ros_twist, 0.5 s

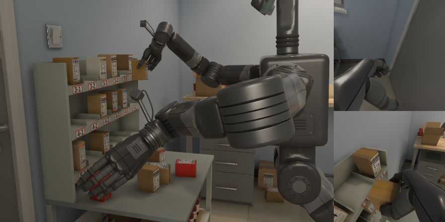R 628 -369 1165, 61 9 -79, 10 -99 -3, 45, tips 15 15 124, 21 75 125, 4 75 125, -13 75 121, -28 90 109. L 445 418 961, 77 0 -64, 0 -100 0, 75, tips 15 -2 125, 21 -92 126, 4 -92 125, -13 -92 122, -28 -94 108. Base. Camera 103 998 1237, 27 -94 -19, -96 -28 -1

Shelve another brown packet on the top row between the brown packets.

right_twist: {linear: {x: 0.028, y: 0.014, z: 0.049}, angular: {x: -0.05, y: -0.05, z: -0.37}}
right_gripper: {position: 0.030}
right_thumb: {thumb_x: 0.000, thumb_y: 0.000, thumb_z: 0.000}
right_index: {index_x: 0.000, index_y: 0.000, index_z: 0.000}
right_middle: {middle_x: 0.000, middle_y: 0.000, middle_z: 0.000}
right_ring: {ring_x: 0.000, ring_y: 0.000, ring_z: 0.000}
right_little: {little_x: 0.000, little_y: 0.000, little_z: 0.000}
left_twist: {linear: {x: 0.001, y: 0.002, z: -0.001}, angular: {x: 0.00, y: 0.00, z: 0.00}}
left_gripper: {position: 0.075}
left_thumb: {thumb_x: 0.000, thumb_y: 0.000, thumb_z: 0.000}
left_index: {index_x: 0.000, index_y: 0.000, index_z: 0.000}
left_middle: {middle_x: 0.000, middle_y: 0.000, middle_z: 0.000}
left_ring: {ring_x: 0.000, ring_y: 0.000, ring_z: 0.000}
left_little: {little_x: 0.000, little_y: 0.000, little_z: 0.000}
cmd_vel: {linear: {x: 0.000, y: 0.000}, angular: {z: 0.000}}
